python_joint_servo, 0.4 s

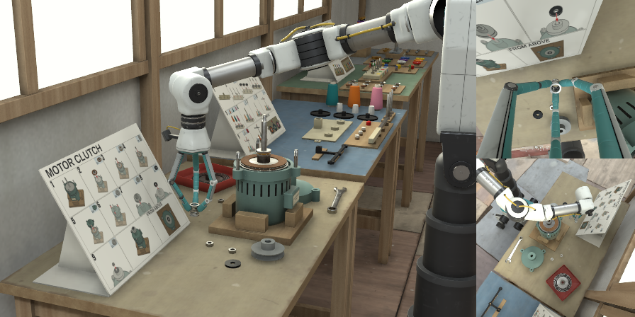R joints 72 20 -87 62 -104 79 -3, 615 -45 91, 0 1 -100, -71 -71 0, 18, tips 0 -16 199, 13 8 199, -14 8 199. Torso joints 406. Base. Camera 59 1417 696, 28 -91 -29, -96 -29 1
arm.servo_j([1.261, 0.351, -1.510, 1.075, -1.815, 1.379, -0.048])
arm.gripper.move(0.018)
arm.move_thumb(0.000, -0.016, 0.199)
arm.move_index(0.013, 0.008, 0.199)
arm.move_middle(-0.014, 0.008, 0.199)
torso.move(0.406)
base.move(0.000, 0.000, 0.000)

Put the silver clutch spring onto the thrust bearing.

arm.servo_j([1.387, 0.459, -1.466, 1.278, -1.743, 1.531, 0.018])
arm.gripper.move(0.004)
arm.move_thumb(0.000, -0.006, 0.195)
arm.move_index(0.000, 0.000, 0.194)
arm.move_middle(0.001, 0.000, 0.193)
